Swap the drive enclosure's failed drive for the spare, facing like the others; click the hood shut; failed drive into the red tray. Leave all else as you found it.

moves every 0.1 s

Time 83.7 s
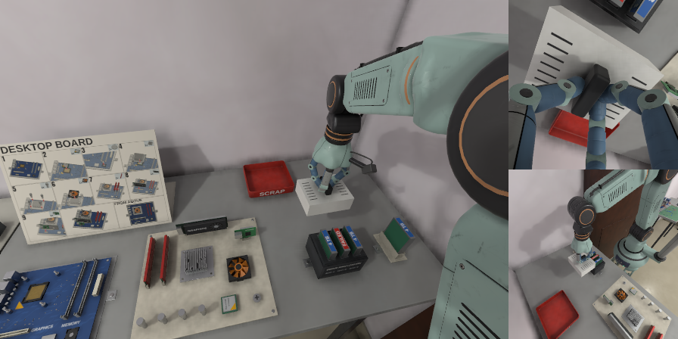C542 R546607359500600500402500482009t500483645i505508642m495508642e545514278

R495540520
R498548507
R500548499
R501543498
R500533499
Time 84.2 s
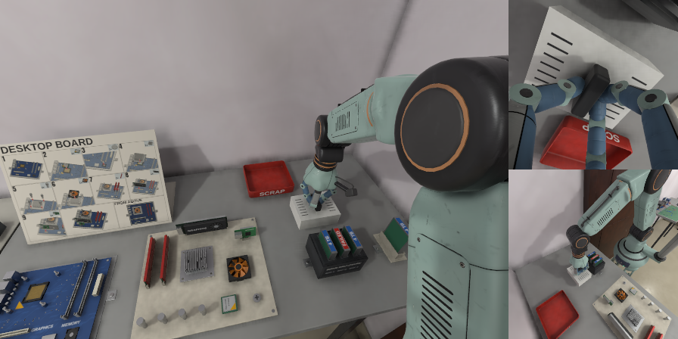C542 R544632364500600500402500482009t500483645i505508642m495508642e545521291

R500522500
R500515499
R500511500
R500507500
hold
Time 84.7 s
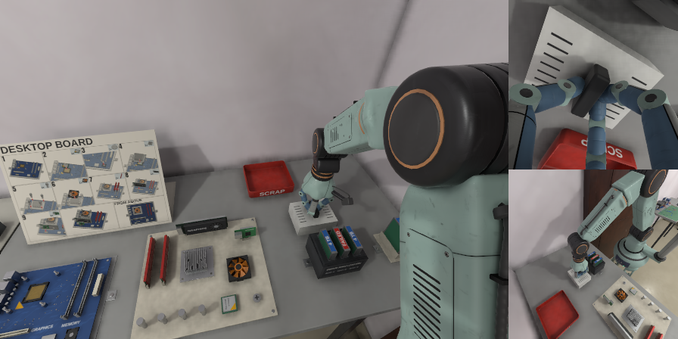C542 R544639364500600500402500482009t500483645i505508642m495508642e545524295

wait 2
R500500500
Rt500523487i480485483m519485483
Rt500506498i495496497m505496497
Rt500498500i501501500m499501500
Rt500497500i503501500m497502500
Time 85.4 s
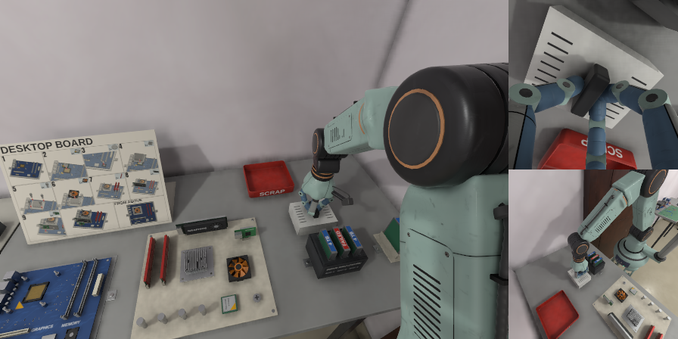C542 R544639364500600500402500482012t500481646i507509643m493509642e545524295

Rt500494500i508503501m493503501
Rt500489500i514505503m487505503
Rt500491500i515505503m486504503
Rt500496501i511503503m489503503
Rm493501502
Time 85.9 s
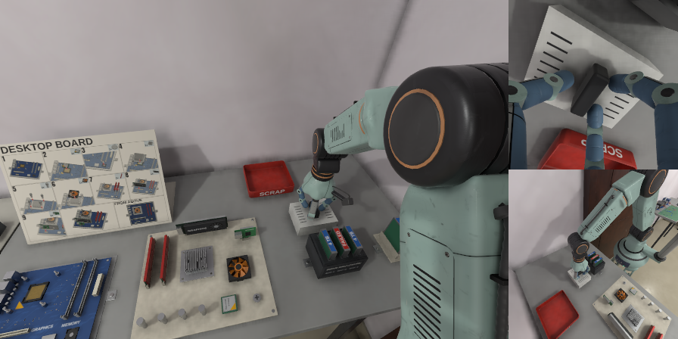C542 R544639364500600500402500482039t500470646i522514645m479514645e545524295

Rt500501500
R500498500t500492499i509504500m491504500
R500490500t500480500i519510500m481510500
R500479500t500472500i526515500m474515500
R500467500t500479500
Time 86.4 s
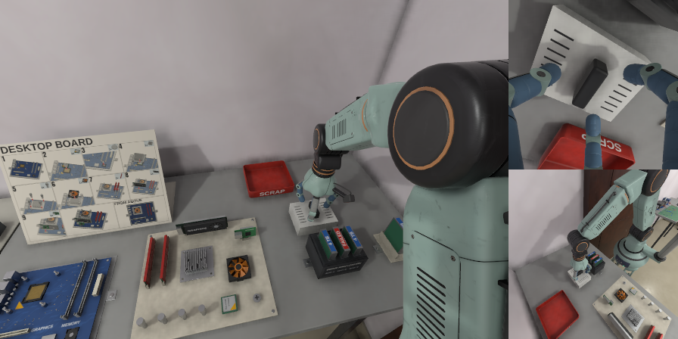C542 R544636364500600500402500482069t500456647i536521647m464521647e545522293

R502459497
R507460487
R513466475
R518482463
R522494456
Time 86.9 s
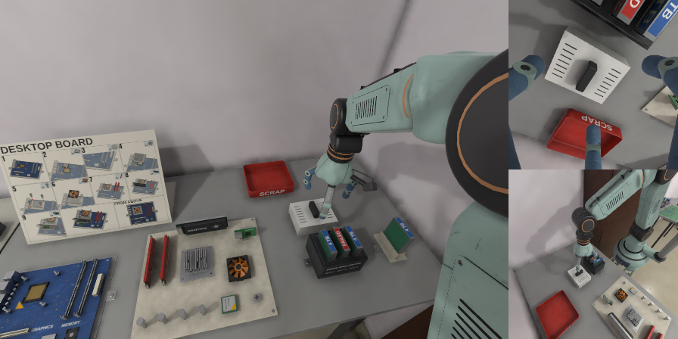C542 R548617356500600501402500482103t500440647i552530647m448530647e546513277

R523500454
R522502457
R517508466
R511514477
R506521488
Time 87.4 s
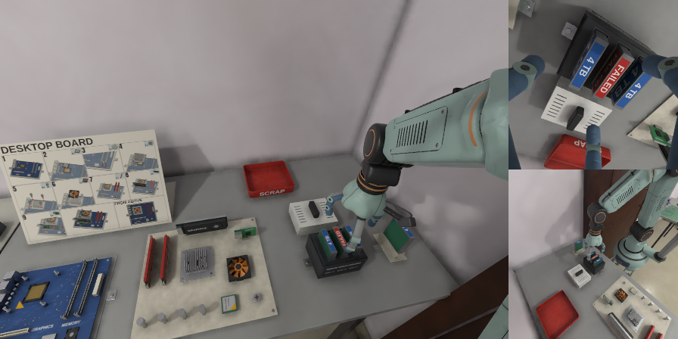C542 R559620334500600501402500482104t500440647i552530647m448530647e546509263

R503524496
R501522499
R500516500
R500508500
hold
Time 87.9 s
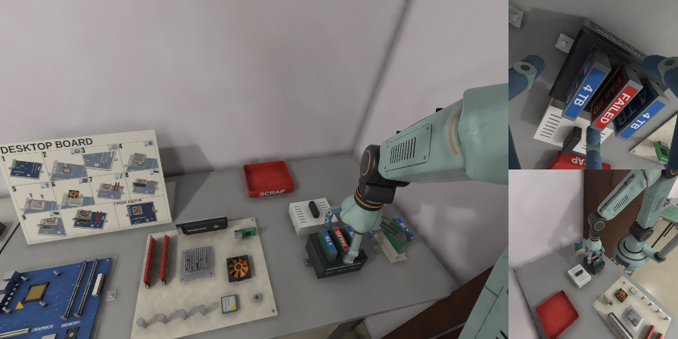C542 R560629333500600500402500482104t500440647i552530647m448530647e547510268

R500500500
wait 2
R500501500
Rt500511500i493496500m507496500
Rt500515500i490494500m510494500
Rt500512500i490494500m510494500
Rt500505500i491494500m509495500
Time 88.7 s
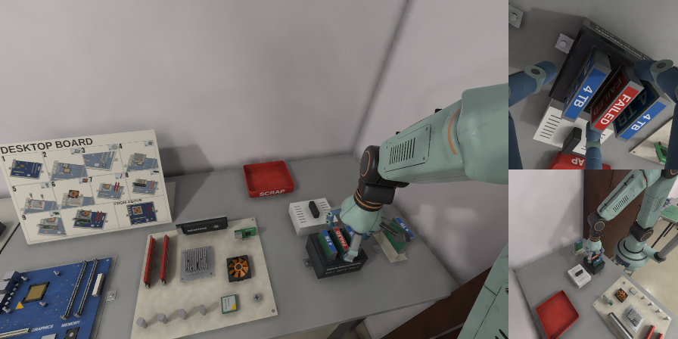C542 R560630333500600500402500482082t500453647i543525647m457525647e547510268

Rt500503500i496497500m504497500
Rt500501500i498499500m502499500
Rt500510498i486492497m514492497
Rt500520495i472485492m528485492
Rt500524493i466481488m534481488
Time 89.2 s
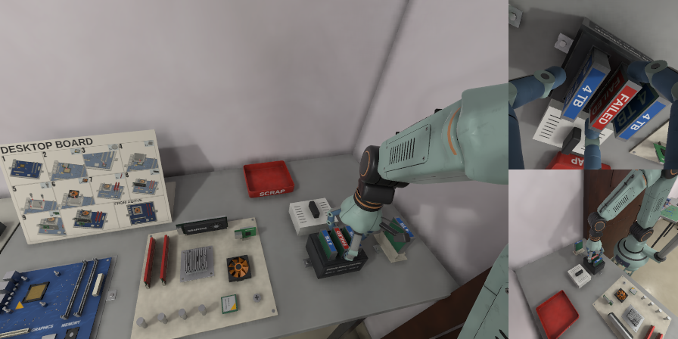C542 R560630332500600500402500482067t500466645i540521646m460521646e547510268

Rt500491502i496500501m503501501
Rt500482505i496502501m503503501
Rt500482503i495503500m504503500
Rt500495501m506501500
Ri493499499m507500499
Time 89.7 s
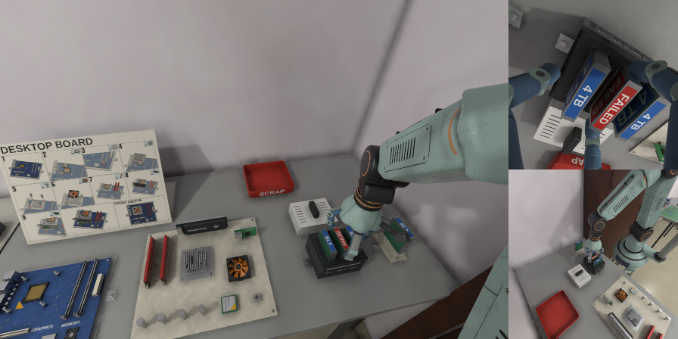C542 R560630333500600500402500482077t500455647i541523647m459523647e547510268

Rt500502500i492499499
Ri491498499m508499499
Rm509499499
Ri490498499
R500498500m510498499
R499490500i489497499
R499480500i488497499m511498499
R500472500m512498499
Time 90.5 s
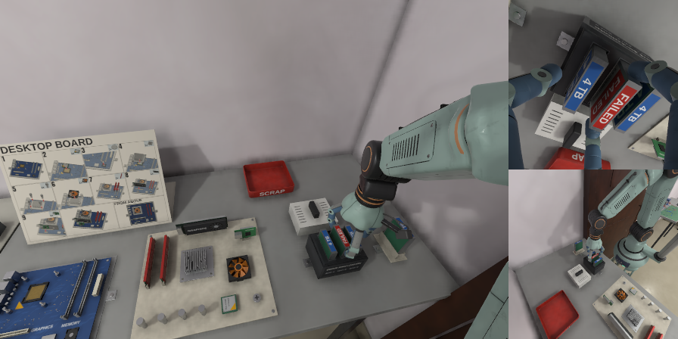C542 R560625332500600500402500482075t500457647i541523647m459523647e547509265

R500465501i487497498m512498498
R499457501i486497498m513497498
R502454504500500499500m514497498
R510459514501500496500i485497498
R519470525501500492500i484496497m515497497
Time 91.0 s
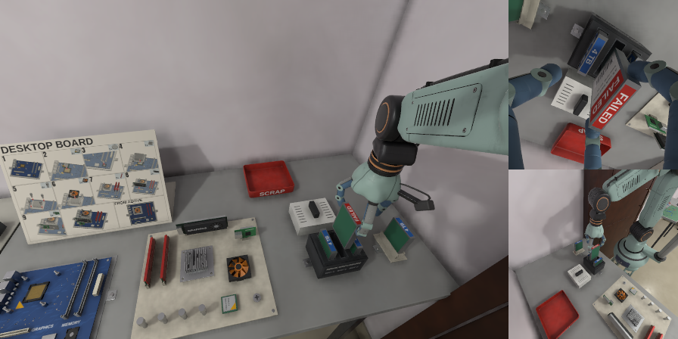C542 R562604335503600501402503482074t500457647i541522647m460522647e545507256

R526484534501500488500
R529497538502500486500i483496497m516497497
R530507539503499486500
R530514538503499487500i482497497m517497497
R529521536503500488500
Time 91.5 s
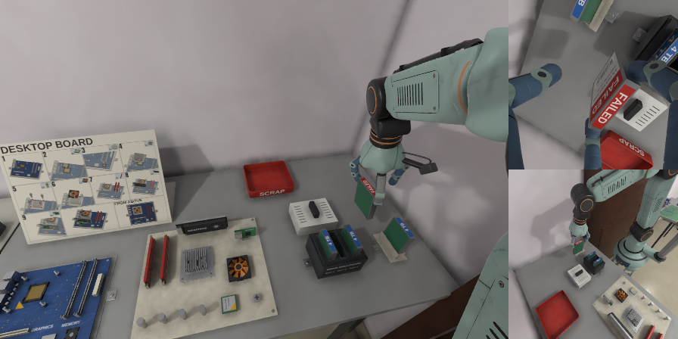C542 R577601353524597504405525482074t500457647i540522647m460522647e548512272

R527527534503500489500i481497497m518496497
R525531533503500490500i481497496m519496496
R525532531503500490500i480497496
R523530529502499491500m520496496
R520527525502499492500i479496496
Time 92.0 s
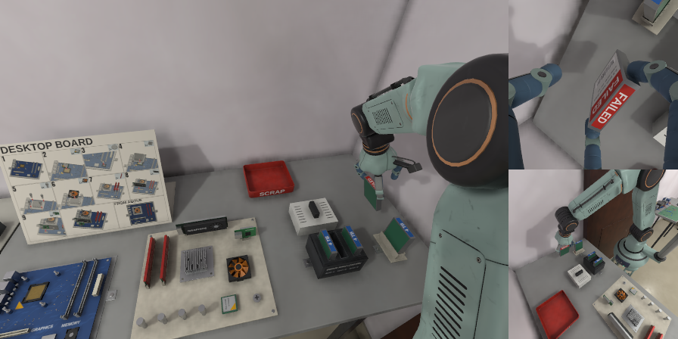C542 R593618372544590507412544483074t500457647i540522647m460522647e551522292

R515520519502500494500m521496496
R509513511502500496500i478496495
R503506505m522495495
Ri477496495
Rm523495495
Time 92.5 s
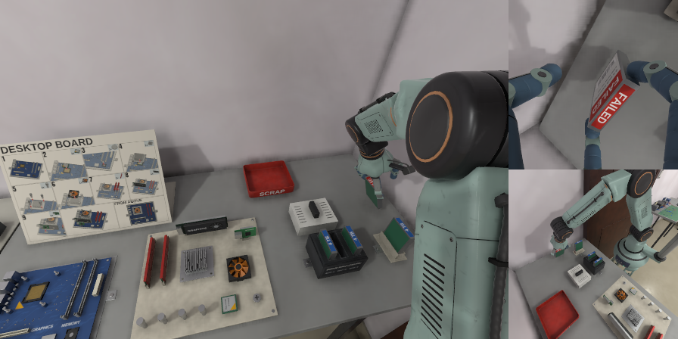C542 R598624378549587509415550484074t500457647i540522647m460522647e553526298

Ri476496495
Rm524495495
Ri475496494m524495494
R500503499m525495494
R500511499
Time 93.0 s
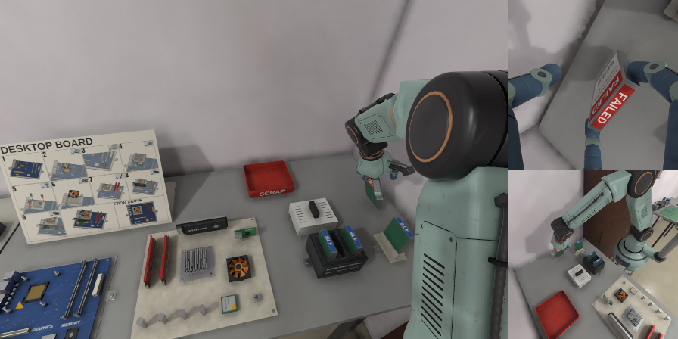C542 R598625378549587510415550484074t500457647i540522647m460522647e553526299

R497516499i474496494m526495494
R490517498
R483516496i473496494
R480515496i473496493m527494493
R481519496i472496493
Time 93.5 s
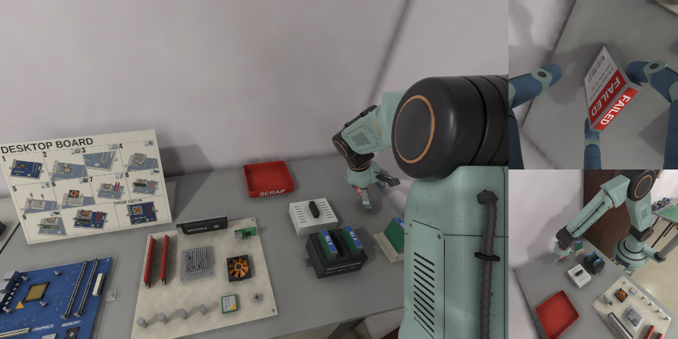C542 R590634377549586510415550484073t500457647i540521646m460521646e551528301

R483521497i472496493m528495494
R486522497i472496493m529496493
R488524497i471496493
R492522498m530496493
R495518499
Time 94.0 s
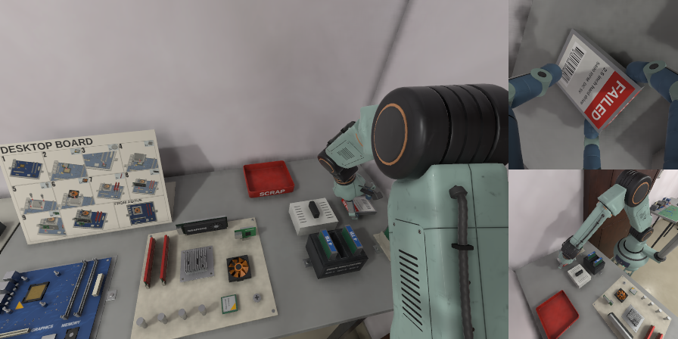C542 R584645375549586510415550484073t500457647i540521646m460521646e548532305

R497512499i470497493m531497493
R499506499i470497492
Ri469497492m532497493
Ri469497492
Rm533497492
Rt500487500i479504496m522505496
Rt500485500i483507498m519507498
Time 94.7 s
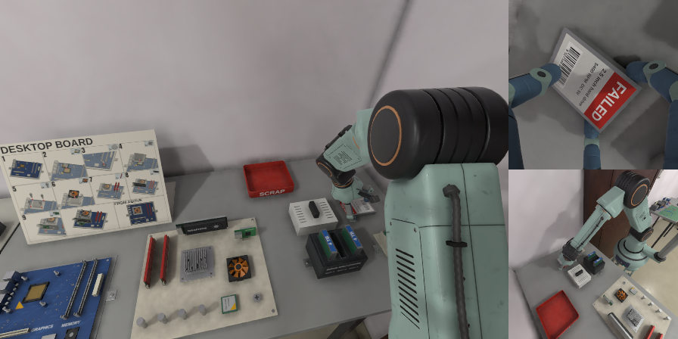C542 R583648375549586510415550484075t500454647i539521646m460521646e548534307

Ri485508498m517509498
R499501500i487509498m515509498
Ri488509499m513510499
Ri490509499m511510499
Ri491509499m509510499
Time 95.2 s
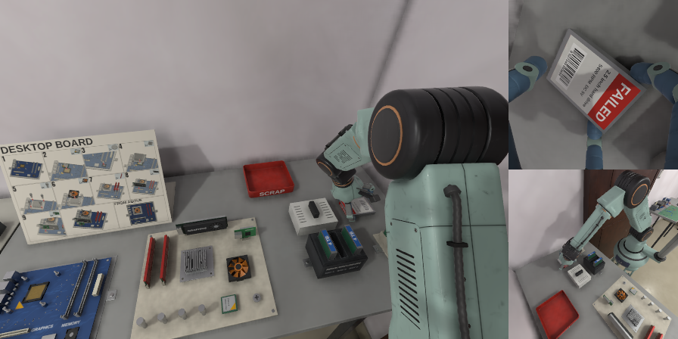C542 R583647376549586510415550484086t500442647i541526646m460525647e548533307

R499503500499500500500i493509500m507510499
Ri495509500m505510500
Ri497508500m503510500
Ri498508500m501510500
Ri500508500m499510500
Ri501508500m498510500
Ri502508500m496511500
Ri504509500m494511500
Ri506509500m492511500
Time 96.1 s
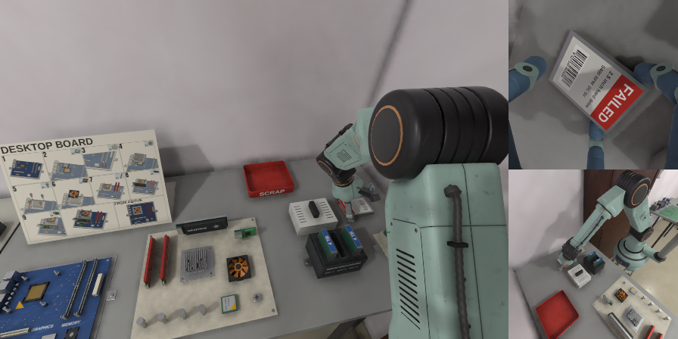C542 R583647376549587510415550484090t500442647i542529647m459528647e548533307

Ri507509500m491511500
Ri508509500m489511499
Ri510509499m488511499
Ri511509499m487511499
Ri512508499m486511499
Ri512508499m485511498
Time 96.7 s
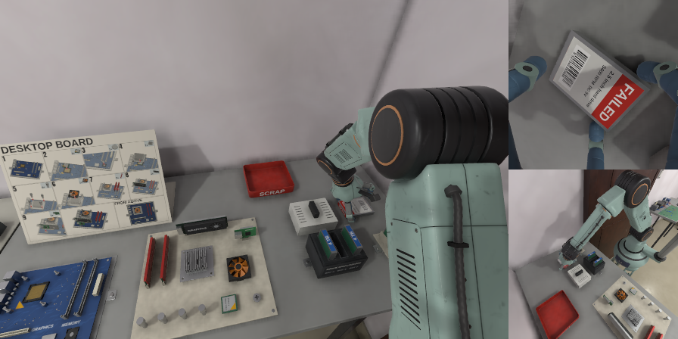C542 R583647376549587510415550484094t500442647i546530646m456530647e548533307

Ri512507499m484510498
Ri511506499m484510498
Ri511506499m486508498
Rm487508499
R501501500t500498500i511506499m486509499
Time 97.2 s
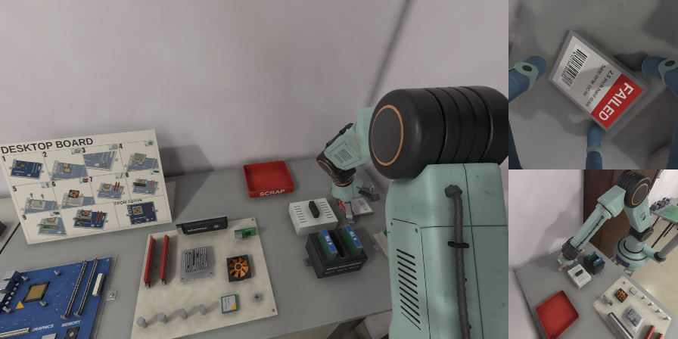C542 R583647376549587510415549484103t500442647i551531646m448531646e548533307

R501492500m488508499
R502479500499500501500
R503464498499500506500i495496501m504496501
R506453496498500511500i492494501m510492501
R508450495497500514500i492495501
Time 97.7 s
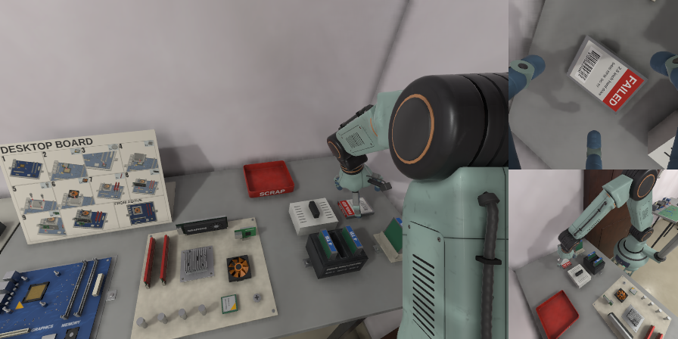C542 R584633374541591508411542483112t500440647i556533646m442534646e550526299

R512453489497500515500m506496501
R518464478497500515500i498499500
R524478468497500514500i499499500
R527491461497501512500
R528499457497501511500
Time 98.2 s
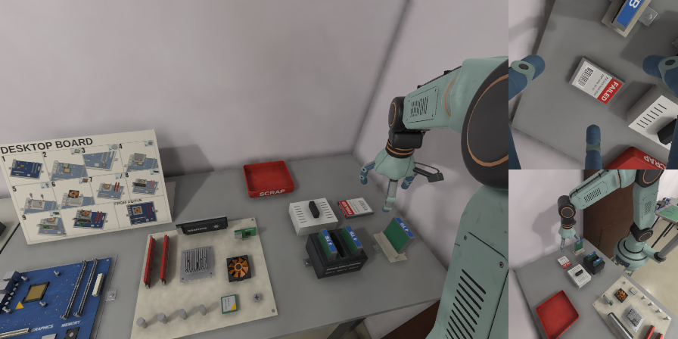C542 R594617360515599503403516482104t500440647i552530646m448530647e556518285

R528502457498500510500
R526505461498500509500
R520511470498500507500
R512518481498500504500
R505523491
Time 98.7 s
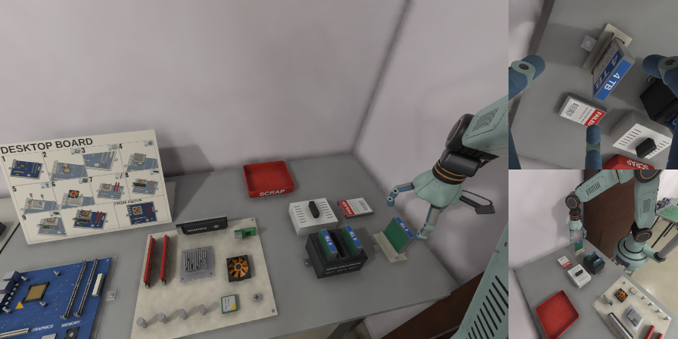C542 R605621342500600501402501482104t500440647i552530647m448530647e561516281

R502524497499500500500
R500521500
R500514500
R500506500
hold
